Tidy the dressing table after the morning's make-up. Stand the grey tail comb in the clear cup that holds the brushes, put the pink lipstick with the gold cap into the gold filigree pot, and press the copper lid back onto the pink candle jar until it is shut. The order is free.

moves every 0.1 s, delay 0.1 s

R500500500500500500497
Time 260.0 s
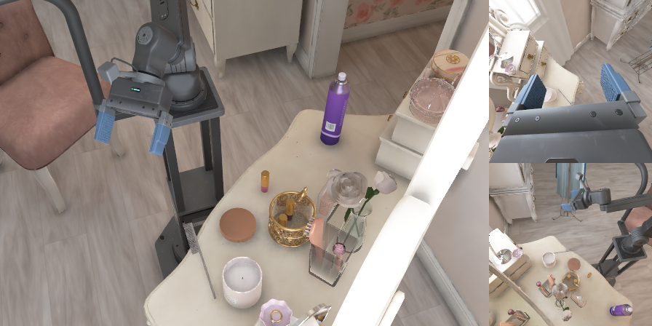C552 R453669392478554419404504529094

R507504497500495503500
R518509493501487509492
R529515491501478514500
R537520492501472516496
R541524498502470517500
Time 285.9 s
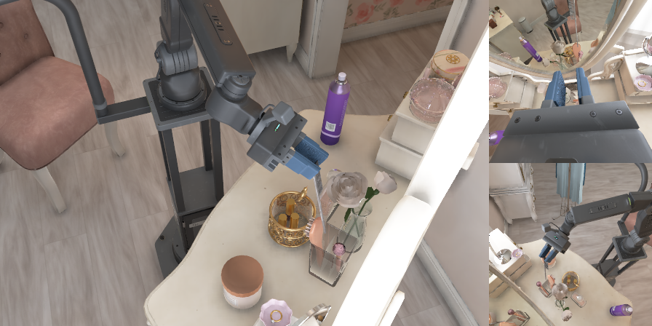C552 R538671382582538457451509413022

R518512490503500505500
R510506495502500503500
R504503498
hold
hold
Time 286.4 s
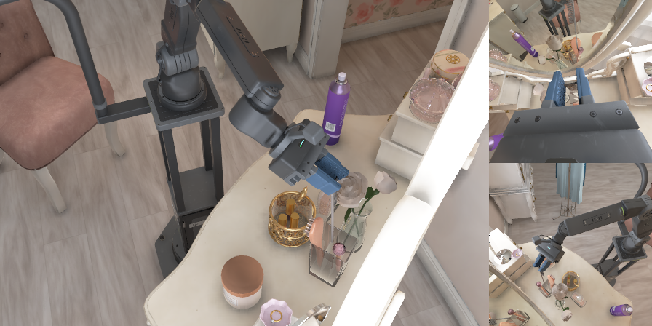C552 R545676378579545459450509414022

hold
R501509500500500501500
R503520500501500502500
R506527499502499503500
R507528499502499503500
R507528499502500503500
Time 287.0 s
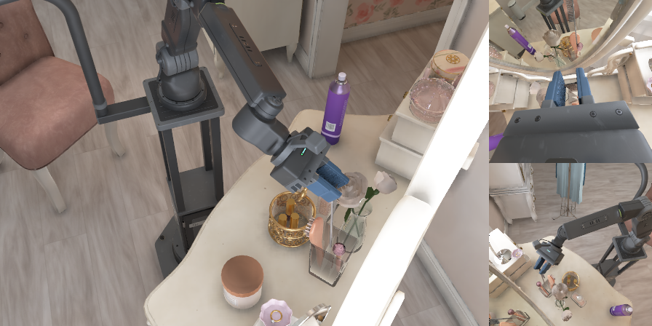C552 R546682378578548460450509414022

R507529499502500503500
R506531500
R504534501501500501500
R502535502
R502535502500500501500
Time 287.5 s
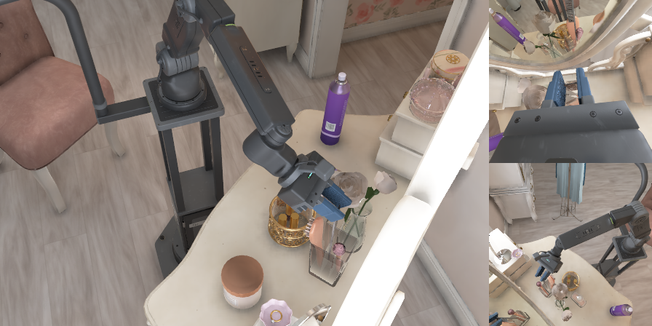C552 R549699378576552462450509414022

R501529501
R502521501
R501516501
R501513501
R501512501
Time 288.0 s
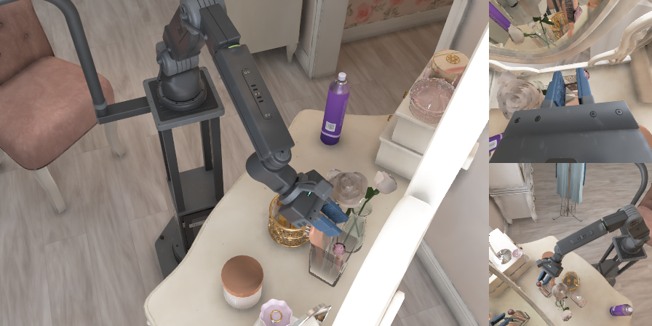C552 R550713379576553461450508414022

R501511501500500500510
R500507500500500500508
R500502500
hold
hold
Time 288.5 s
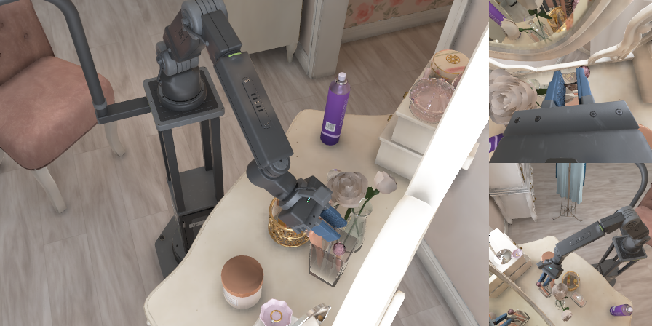C552 R550717379576553461450508414026

hold
hold
hold
R491491505
R481482510500500500516
R472474514
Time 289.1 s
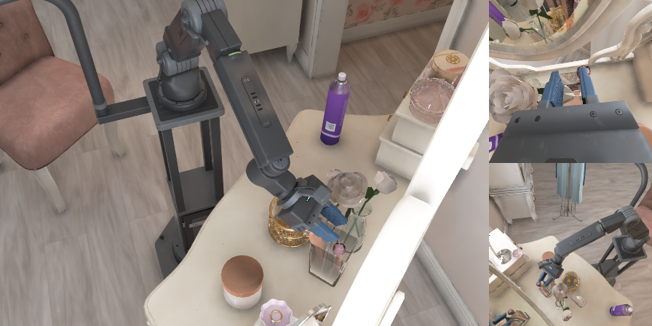C552 R549716380576553461450508414030

R468471516500500500533
R469469516
R472471514500500500531
R479477511
R486484508
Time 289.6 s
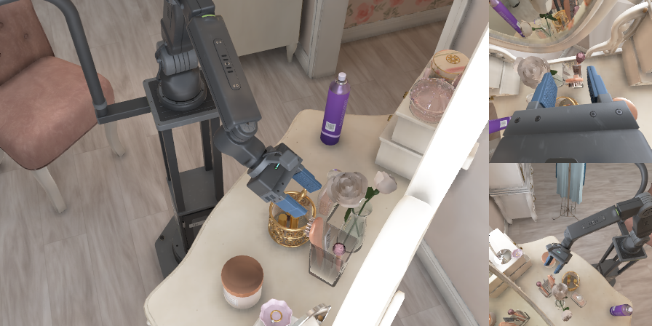C552 R533701387576552461450508414057

R492492504
hold
hold
hold
hold
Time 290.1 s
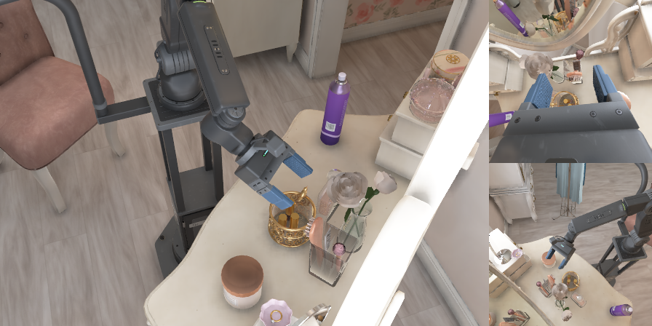C552 R529696390576552461450508414070

hold
hold
hold
hold
hold
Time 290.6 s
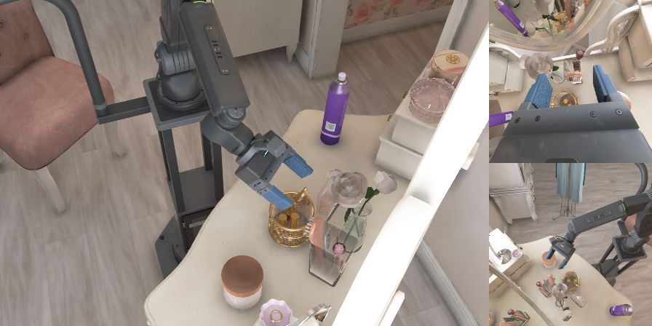C552 R529696390576552461450508414070

done
